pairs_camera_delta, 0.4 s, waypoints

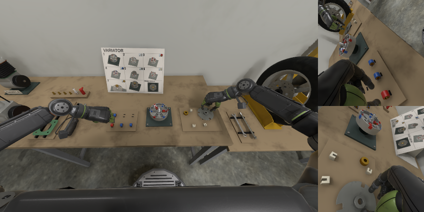R 295 19 648, 0 62 78, -95 -24 19, 19, tips 15 23 124, 15 71 125, 6 43 74, -10 40 66, -21 39 60. L -275 87 586, 1 36 93, -100 1 0, 11, tips 15 -29 124, 15 -65 125, 6 -44 74, -10 -40 66, -22 -39 59. Base. Head -1 51. Camera 1353, 0 -62 -78

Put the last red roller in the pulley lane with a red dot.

R: position x=+0 y=+0 z=+0 grip=-1 thumb thumb_x=+0 thumb_y=+0 thumb_z=+0 index index_x=+0 index_y=-1 index_z=+0 middle middle_x=+0 middle_y=+0 middle_z=+0 ring ring_x=+0 ring_y=-1 ring_z=-1 little little_x=+0 little_y=+0 little_z=+0 | L: position x=+0 y=+20 z=+26 rotation rx=-0.1 ry=-1.2 rz=-1.6 grip=+5 thumb thumb_x=+0 thumb_y=+4 thumb_z=+0 index index_x=+0 index_y=-4 index_z=+0 middle middle_x=+0 middle_y=+0 middle_z=+0 ring ring_x=+0 ring_y=+0 ring_z=+0 little little_x=+0 little_y=+0 little_z=+0 | base forward=+0 left=+0 turn_left=+0.0
